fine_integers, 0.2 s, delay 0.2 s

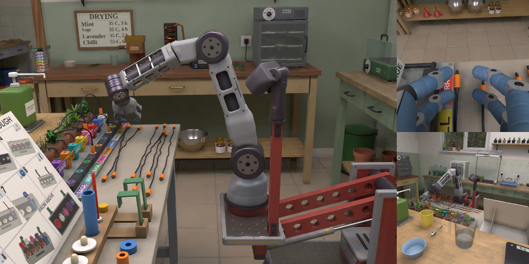R 773 -230 860, 0 -76 -64, -100 1 -1, 25, tips 18 -21 147, 18 21 146, -18 21 147, -18 -21 147. Base. Camera 437 1382 1295, 3 -95 -30, -100 -2 -2
77252,-23010,85958,16965,-17127,7963,2550,1842,-2079,14662,1842,2071,14637,-1842,2085,14672,-1842,-2079,14670,0,0,0

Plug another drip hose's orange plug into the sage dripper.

77348,-23536,85613,16890,-17464,8476,2389,1842,-1879,14662,1842,2007,14640,-1842,1885,14672,-1842,-1879,14670,-10,23,1
